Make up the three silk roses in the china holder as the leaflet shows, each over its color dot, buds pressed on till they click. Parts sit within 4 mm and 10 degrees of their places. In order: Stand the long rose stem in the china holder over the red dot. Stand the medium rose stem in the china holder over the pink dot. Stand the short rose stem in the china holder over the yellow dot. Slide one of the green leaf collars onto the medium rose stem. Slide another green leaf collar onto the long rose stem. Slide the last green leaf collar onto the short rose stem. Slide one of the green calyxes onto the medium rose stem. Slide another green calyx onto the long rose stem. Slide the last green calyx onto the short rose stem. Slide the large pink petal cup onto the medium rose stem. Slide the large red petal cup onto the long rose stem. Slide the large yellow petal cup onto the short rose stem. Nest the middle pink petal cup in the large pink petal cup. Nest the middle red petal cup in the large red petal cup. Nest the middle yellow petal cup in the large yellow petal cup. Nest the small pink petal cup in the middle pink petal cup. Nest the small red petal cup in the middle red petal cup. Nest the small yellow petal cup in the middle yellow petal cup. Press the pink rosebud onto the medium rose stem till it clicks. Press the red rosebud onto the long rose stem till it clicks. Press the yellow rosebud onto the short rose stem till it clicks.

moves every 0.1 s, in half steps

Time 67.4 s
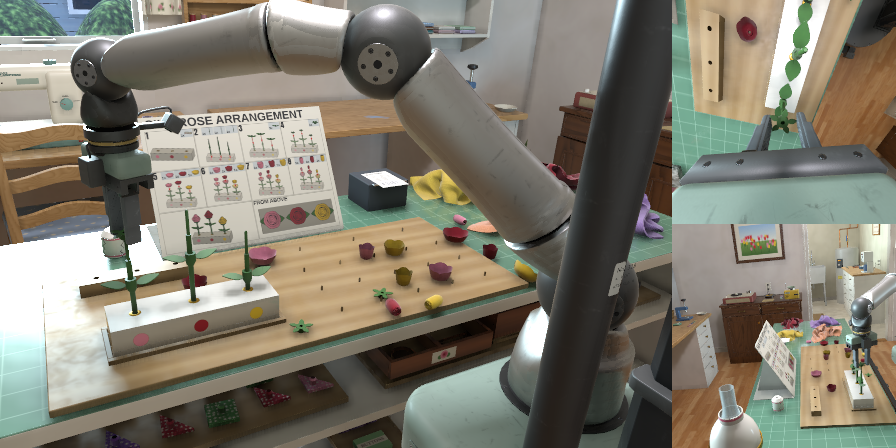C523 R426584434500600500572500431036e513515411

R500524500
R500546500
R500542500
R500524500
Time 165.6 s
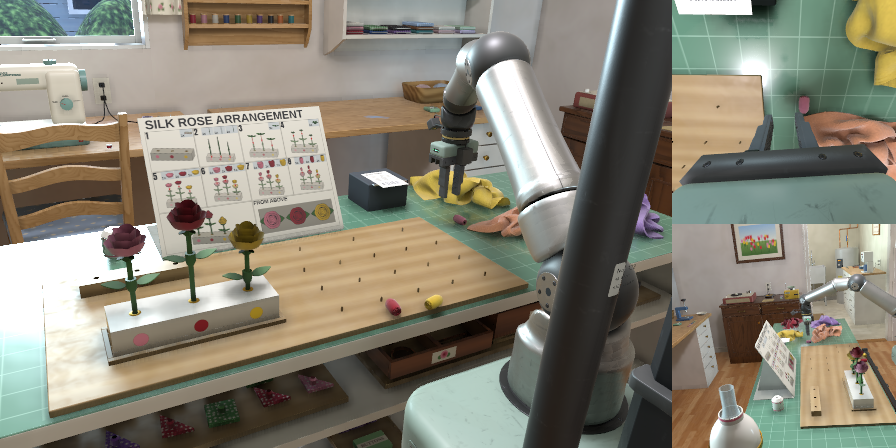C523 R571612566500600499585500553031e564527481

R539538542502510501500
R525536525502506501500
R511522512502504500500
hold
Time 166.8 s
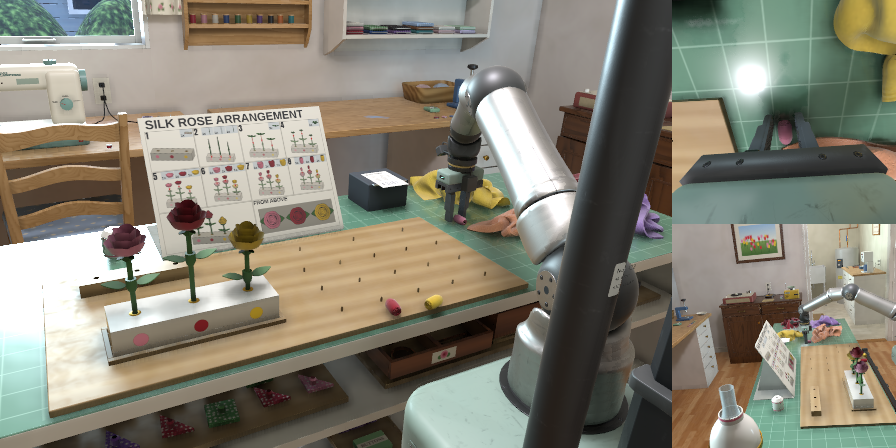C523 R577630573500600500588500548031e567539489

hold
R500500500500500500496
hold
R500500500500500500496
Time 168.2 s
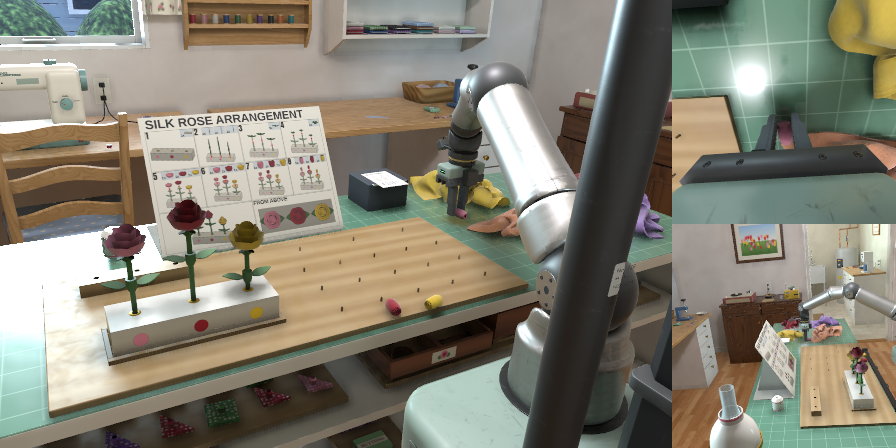C523 R576624573500600500588500548020e567536487

R473406474502500501500
R454406456505500503500
R437420444507502504500
R425434432507502504500
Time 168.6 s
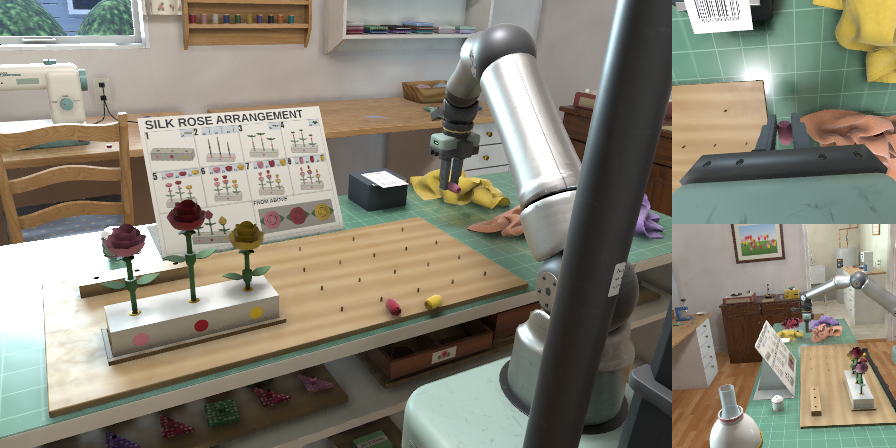C523 R567605564497600505588500548020e563520474

R420446427507500504500e469428415
R417454424510500506500e474434412
R415462422510500506500e482440412
R414468420510500506500
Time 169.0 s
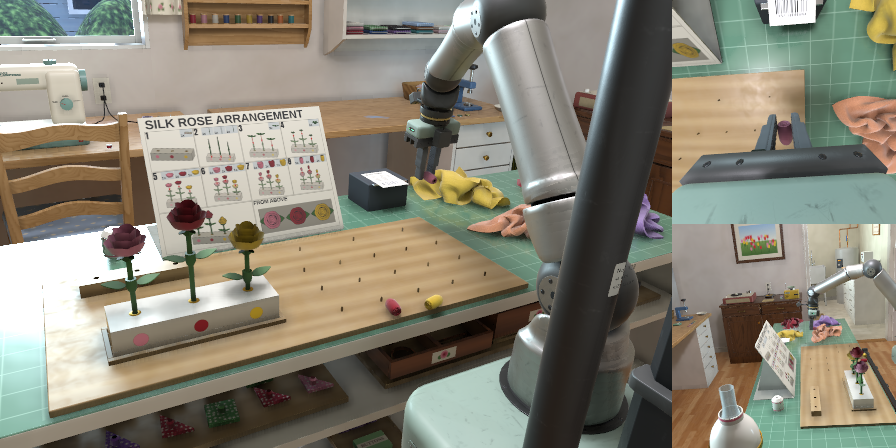C523 R548594547494599513588500548020e558505455

R412472419510500506500
R414476418510502506500
R412476421512502507500
R412476421515500509500
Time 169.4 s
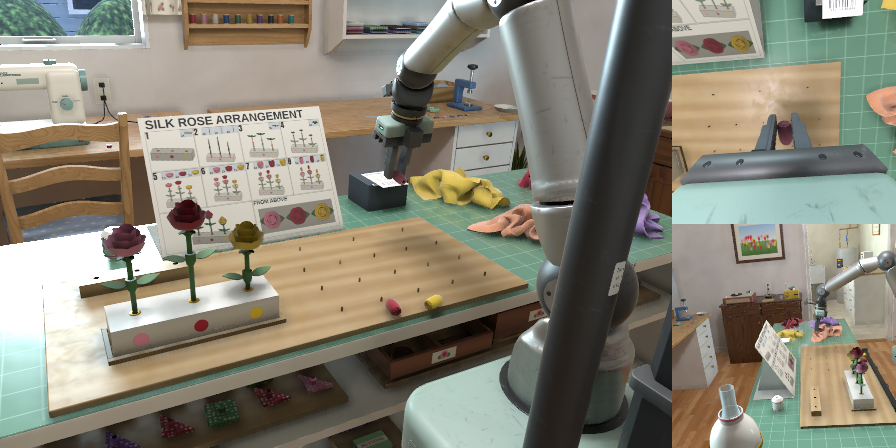C523 R529588529489597521588500547020e558495437

R412476421515500509500
R410476421515500509500
R410474421517500510500
R410474421519500510500
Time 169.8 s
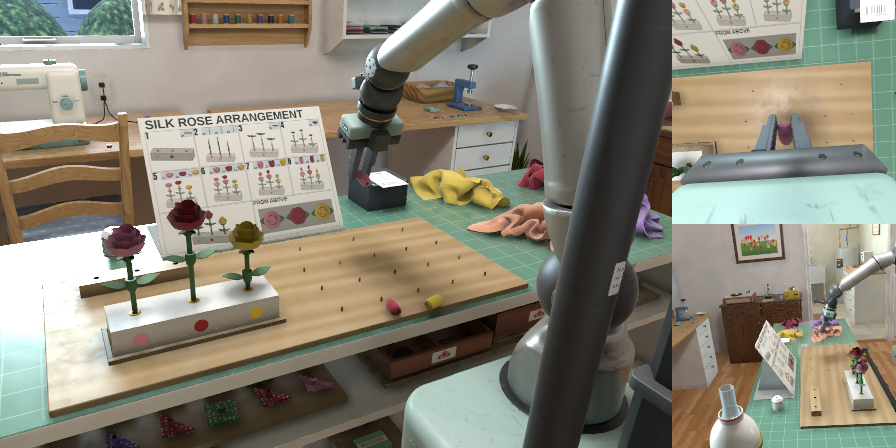C523 R509583512482593533589500546020e563490422

R410476421521500511500
R411476423522500513500
R412474421524500513500
R410474421526500512500
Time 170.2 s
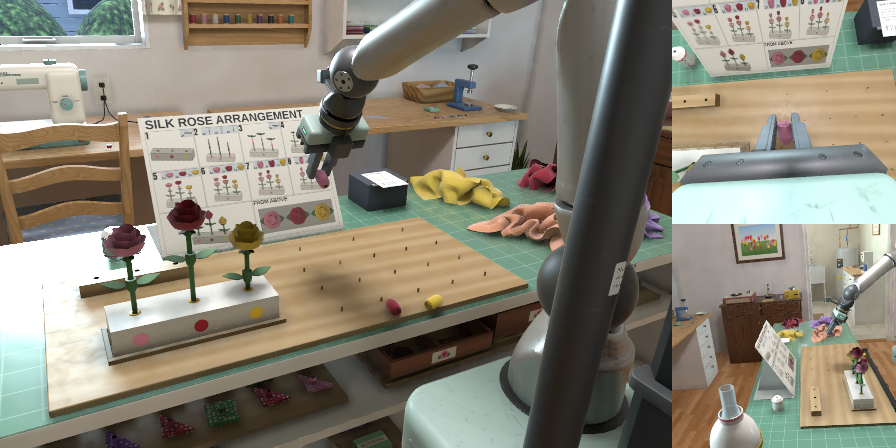C523 R490577494475584549588500547020e567489413

R409472424526502514500
R411472423529502516500
R411470423531500517500
R411470423531500517500
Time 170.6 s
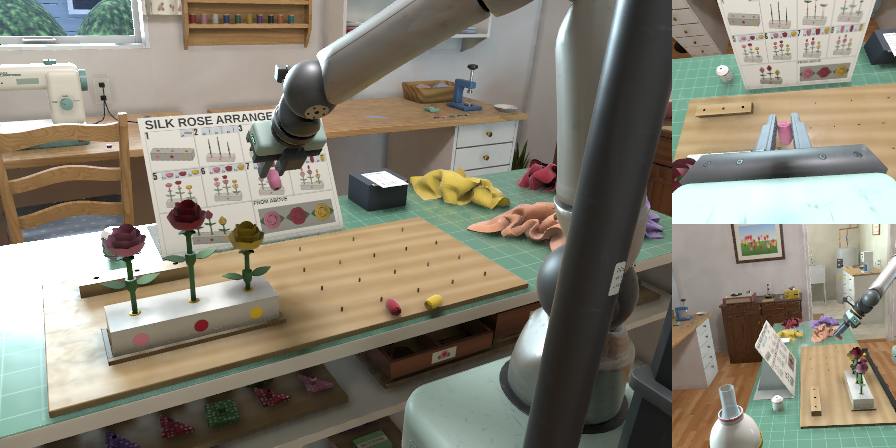C523 R470571477466568565589499546020e564489409

R409470424532500519500
R411472425533500518500
R416474426533502518500
R418478426533502517500e426524467
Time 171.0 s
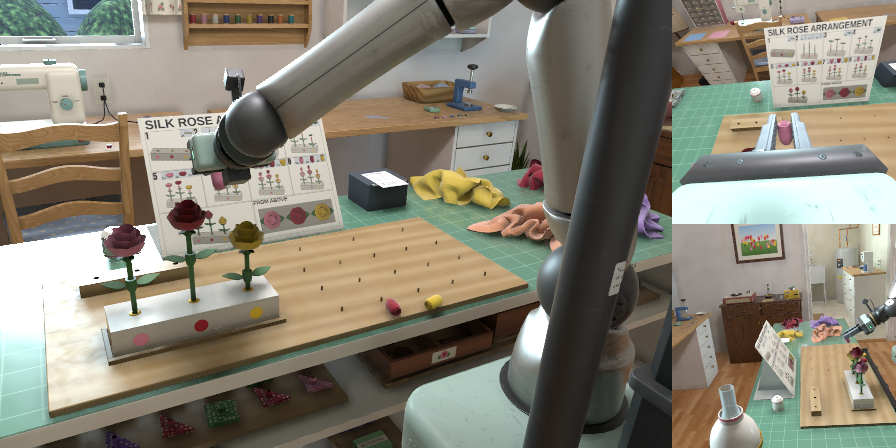C523 R451565460459545579589500546020e552492405

R421482429533500517500e424530461
R423486431531500517500
R428494435531500517500
R436508440531500515500
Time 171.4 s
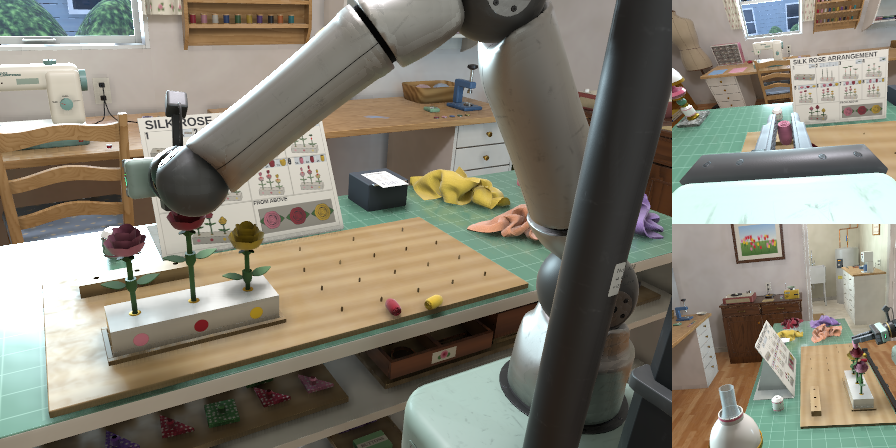C523 R434562444455520587589500546020e535499397

R444520448528500514500
R463532466521500511500
R482538484514500507500
R493526496509500504500
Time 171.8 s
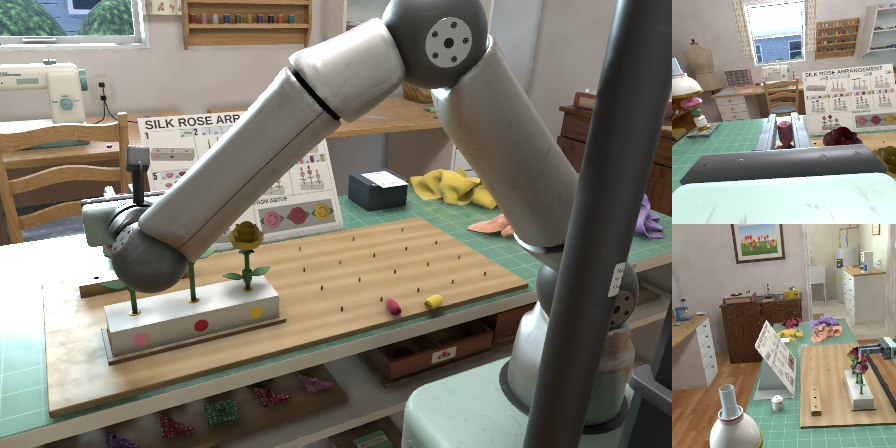C523 R425568436454501589589500546020e521509390

hold
hold
hold
R500512500
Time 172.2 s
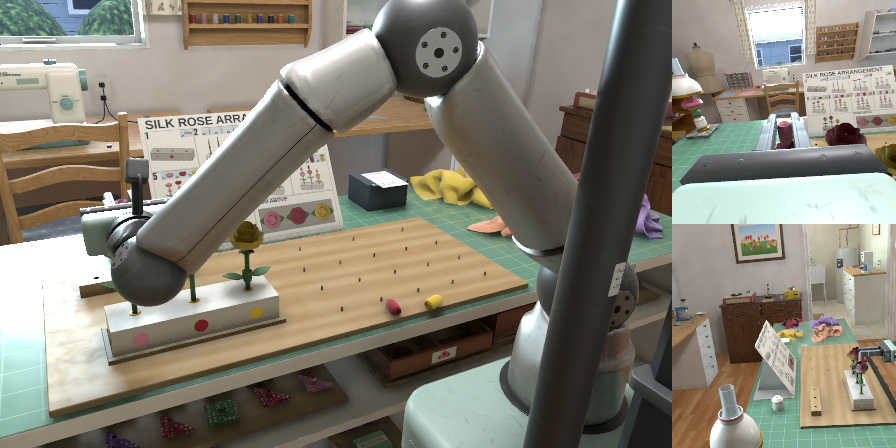C523 R425569436454499589589500546020e520510389

R500522500
R500524500
R500520500
R500516500
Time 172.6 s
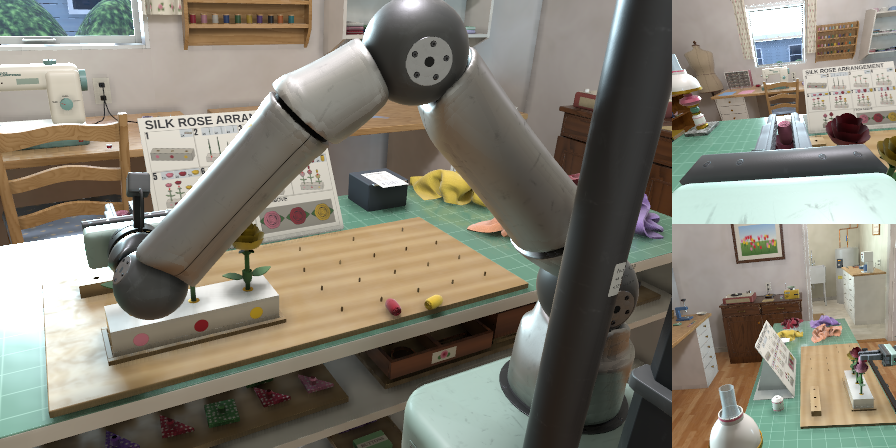C523 R425574436454499589589500546020e517513389

R500514500
R500510500
hold
hold
